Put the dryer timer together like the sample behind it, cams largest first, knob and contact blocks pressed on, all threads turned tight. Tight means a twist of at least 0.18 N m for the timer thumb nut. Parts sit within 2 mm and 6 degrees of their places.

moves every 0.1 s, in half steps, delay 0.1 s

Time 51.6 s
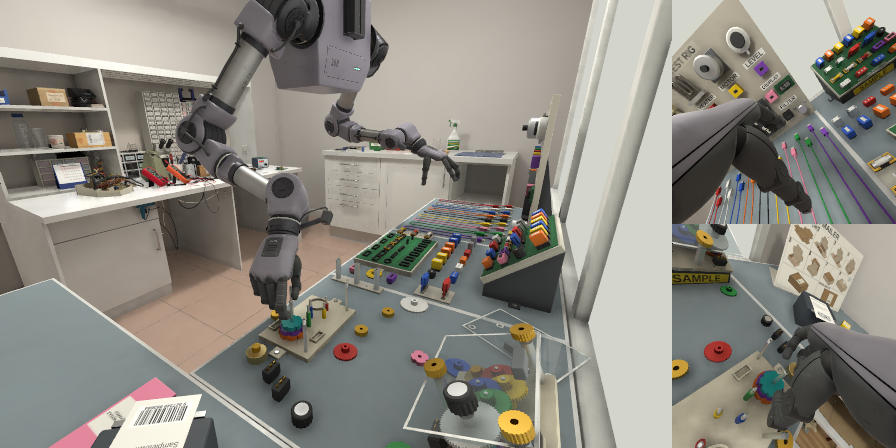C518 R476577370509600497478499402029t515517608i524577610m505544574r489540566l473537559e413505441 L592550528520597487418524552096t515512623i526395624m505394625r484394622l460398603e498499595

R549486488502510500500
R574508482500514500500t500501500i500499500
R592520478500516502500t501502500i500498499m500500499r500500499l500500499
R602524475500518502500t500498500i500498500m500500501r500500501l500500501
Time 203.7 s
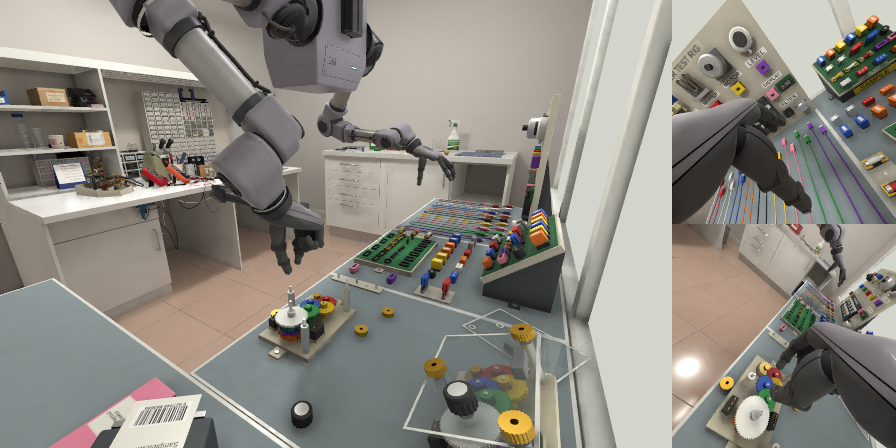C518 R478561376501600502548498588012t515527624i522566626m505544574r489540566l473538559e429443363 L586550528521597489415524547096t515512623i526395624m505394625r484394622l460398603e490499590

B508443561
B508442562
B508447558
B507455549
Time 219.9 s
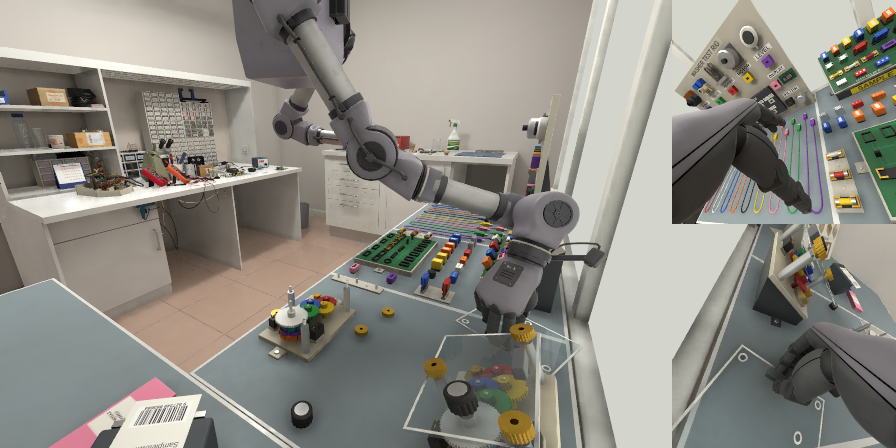C518 R570588358511599509420514441007t515535624i521557625m505557625r488542556l472539551e512514398 L563550518523597495405524522096t515512623i526395624m505394625r484394622l460398603e451499549

R453484496500468500500
R447482495500464500500
R445482495500462500500
R445482493500462500500
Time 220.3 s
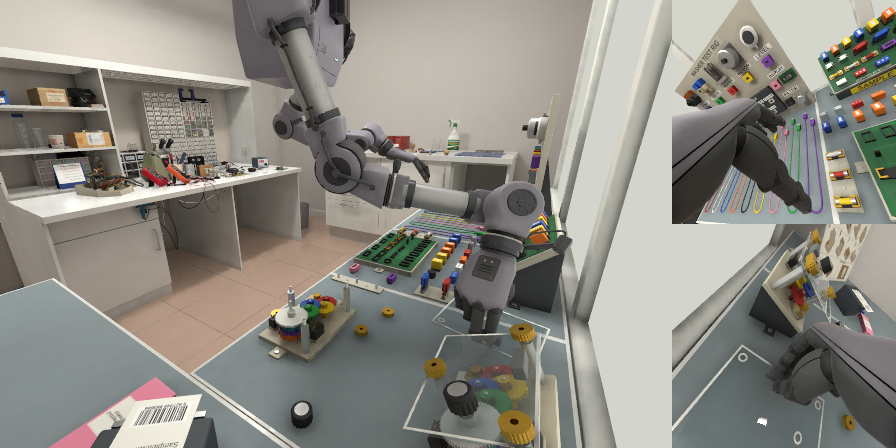C518 R559584357509599511438514423007t515535624i521557625m505557625r488543556l472540550e496521402 L562550518523597495405524522096t515512623i526395624m505394625r484394622l460398603e451499549

R447480495500462500500
R447480495500462500500
R445482497500462500500
R447484499500464500500
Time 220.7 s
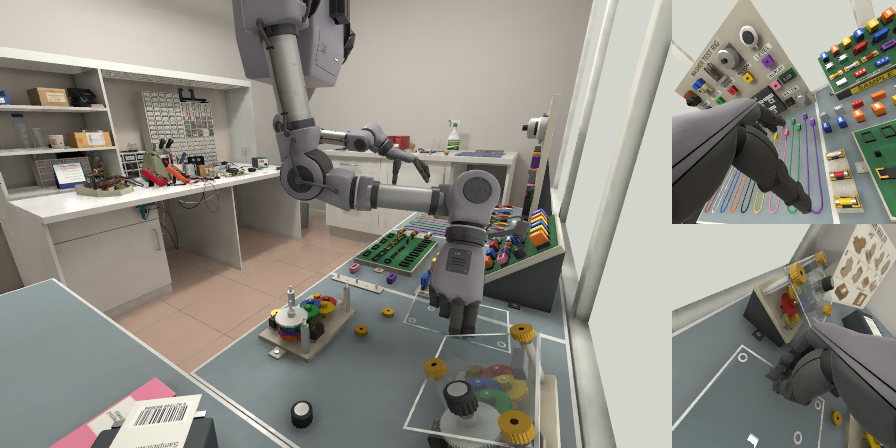C518 R547580356505599513463514408007t515535624i521557625m505557625r488543556l472540550e478524405 L562550518523597495405524522096t515512623i526395624m505394625r484394622l460398603e451499549

R450482502500464500500
R448480505500462500500
R448482507500462500500
R449482509500462500500
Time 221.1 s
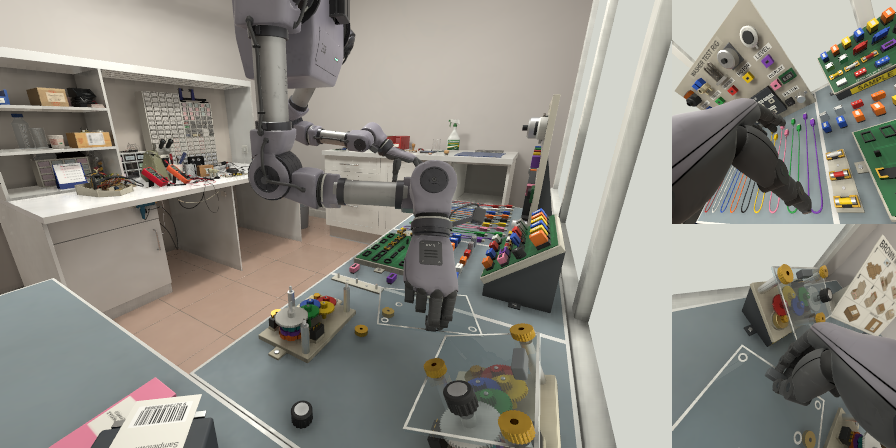C518 R535576357501599514491514401007t515535624i521557625m505557625r488543556l472540550e462523407 L562550518523597495405524522096t515512623i526395624m505394625r484394622l460398603e451499549

R451482510500464500500
R449480513502462500500
R449482515502462500500
R450482517500462500500
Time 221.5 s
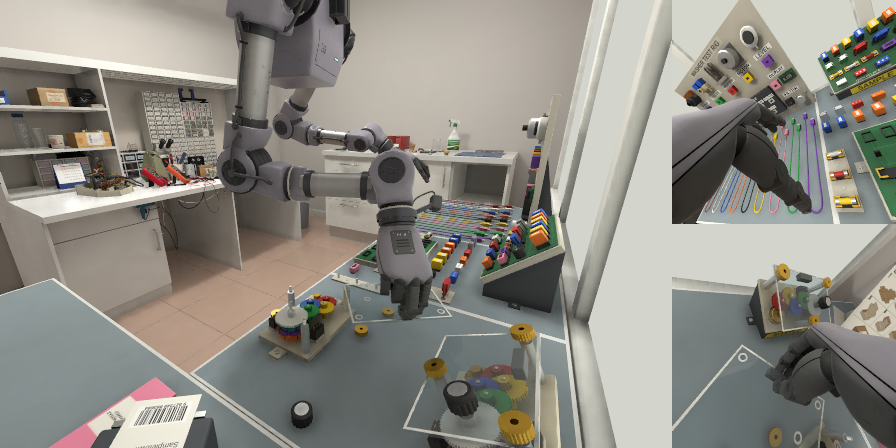C518 R525572360497599514518514403007t515535624i521557625m505557625r488543556l472540550e446519409 L562550518523597495405524522096t515512623i526395624m505394625r484394622l460398603e451499549

R450482521500462500500
R450480523500462500500
R453482524502464500500
R453480526502464500500
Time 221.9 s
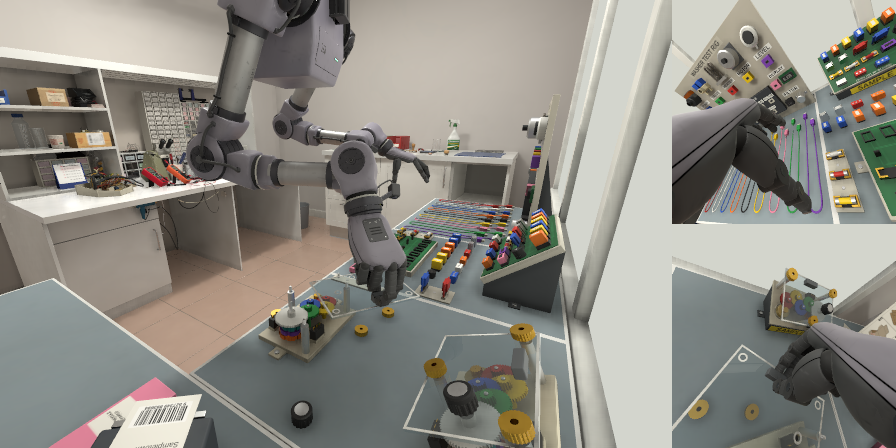C518 R514567365493599512545514412007t515535624i521557625m505557625r488543556l472540550e430512412 L562550518523597495405524522096t515512623i526395624m505394625r484394622l460398603e451499549

R453482526500464500500
R453482528500462500500
R453482528502462500500
R453482526502464500500
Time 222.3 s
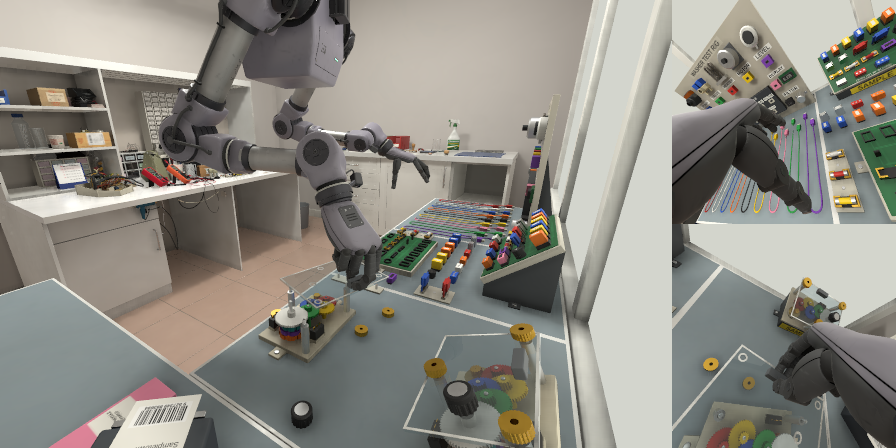C518 R503563371490599510568514428007t515535624i521557625m505557625r488543556l472540550e417503414 L562550518523597495405524522096t515512623i526395624m505394625r484394622l460398603e451499549

R460486521502468500500
R470492518500472500500
R479498513500480500500
R487504508502488500500
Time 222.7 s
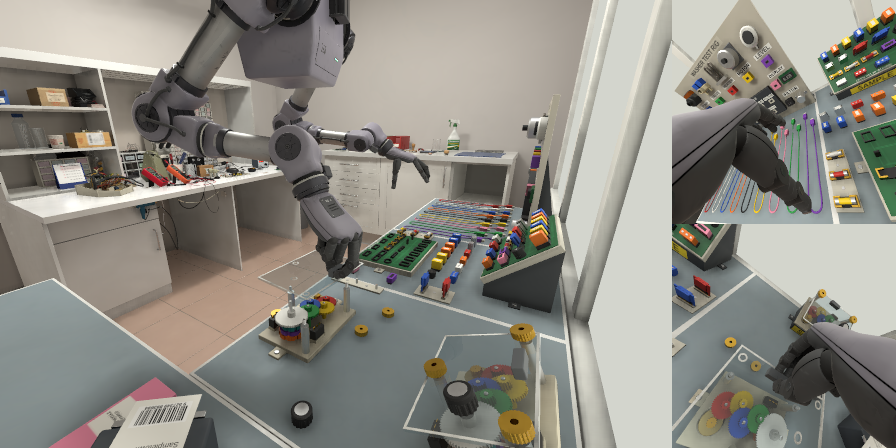C518 R497561374488599508581514443007t515535624i521557625m505557625r488543556l472540550e409495414 L562550518523597495405524522096t515512623i526395624m505394625r484394622l460398603e451499549

R491518505502492500500
R492530503
R494536503
R498532502
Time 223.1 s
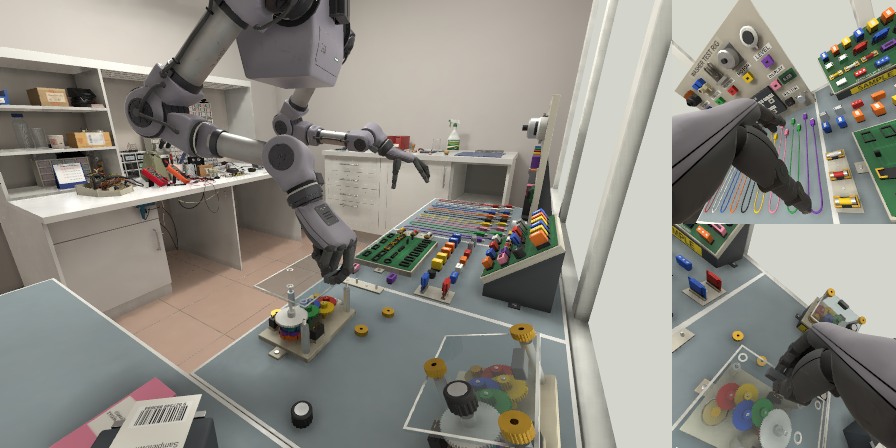C518 R494567375488599508584514447007t515535624i521557625m505557625r488543556l472540550e407493413 L562550518523597495405524522096t515512623i526395624m505394625r484394622l460398603e451499549

R500520500t505527488i499486494
hold
hold
hold
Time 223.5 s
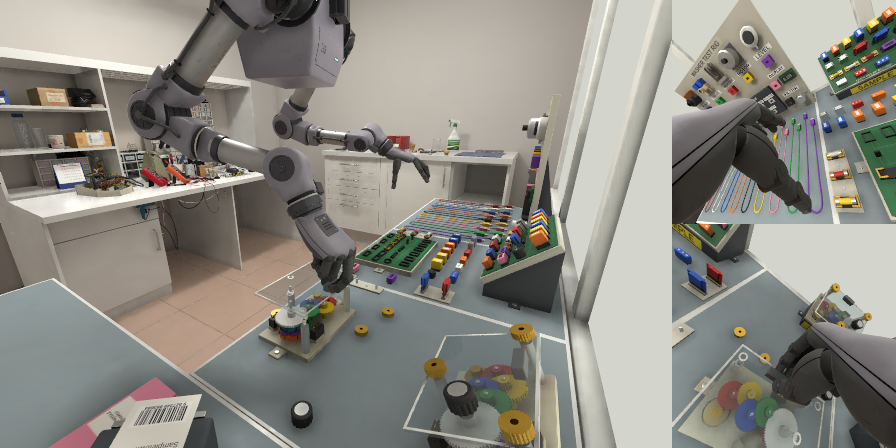C518 R495570376488599508584514447006t515535624i521557625m505557625r488543556l472540550e408494413 L562550518523597495405524522096t515512623i526395624m505394625r484394622l460398603e451499549

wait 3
R500500500500498498500
R500498498499496496500
R498500498499496496500
R500504498
